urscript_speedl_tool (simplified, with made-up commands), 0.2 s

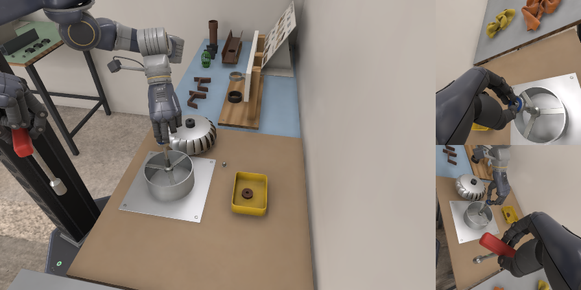R -327 280 327, 0 100 0, 83 0 55, 16, tips 15 29 124, 24 60 125, 6 60 125, -10 43 56, -22 41 51. L -150 464 527, -1 100 2, -23 -2 97, 7, tips 16 -37 122, 23 -58 124, 6 -60 124, -10 -40 65, -21 -39 59. Base. Camera 665, 0 69 72, 100 0 0

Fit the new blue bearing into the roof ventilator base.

right: speedl(in_tool([0.000, 0.000, 0.000, 0.00, 0.00, 0.00]), a=5)
right: rq_move(251)
right: set_thumb([0.000, 0.000, 0.000])
right: set_index([0.000, 0.000, 0.000])
right: set_middle([0.000, 0.000, 0.000])
right: set_ring([0.000, 0.000, 0.000])
right: set_little([0.000, 0.000, 0.000])
left: speedl(in_tool([0.001, -0.001, 0.023, 0.00, 0.00, 0.00]), a=5)
left: rq_move(227)
left: set_thumb([-0.003, 0.009, 0.010])
left: set_index([0.002, -0.010, 0.006])
left: set_middle([0.000, -0.007, 0.006])
left: set_ring([0.000, 0.000, 0.000])
left: set_little([0.000, 0.000, 0.000])
set_base([0.000, 0.000, 0.00])
